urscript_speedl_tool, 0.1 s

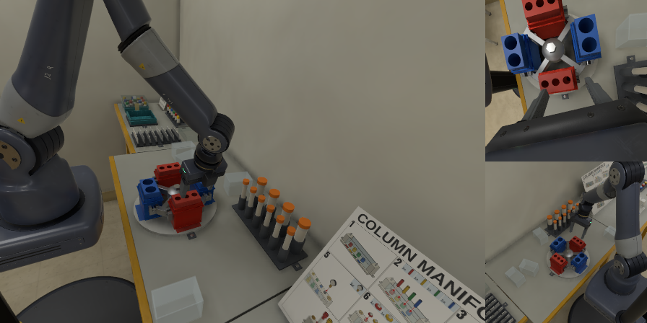R -70 424 543, -20 94 28, 81 -1 59, 73. Base. Camera 1363, 7 50 86, 99 -15 0

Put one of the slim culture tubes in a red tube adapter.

speedl(in_tool([-0.108, 0.176, -0.058, 0.11, -0.33, -0.41]), a=5)
rq_move(167)
set_base([0.000, 0.000, 0.00])
